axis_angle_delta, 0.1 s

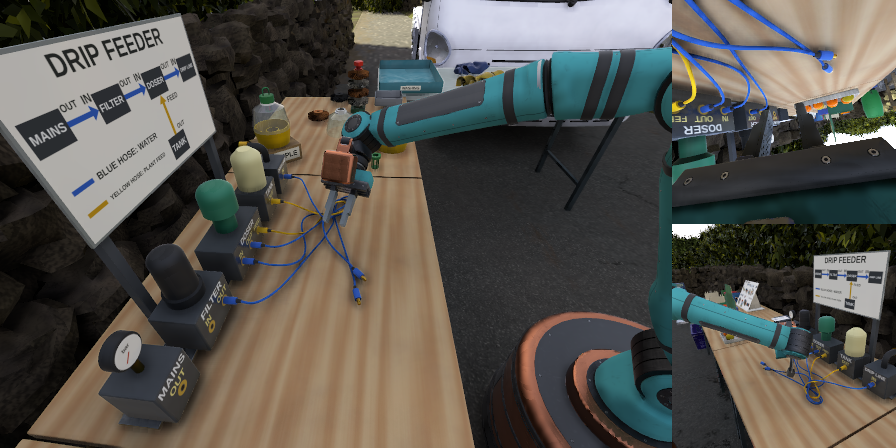R 783 -240 881, 32 76 -57, -92 38 -1, 30. Camera 760 292 1308, 3 -77 -64, -100 -1 -4

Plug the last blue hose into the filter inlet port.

position: -1.8 4.9 -0.3; rotation: 0.02 0.04 1.00 12.0
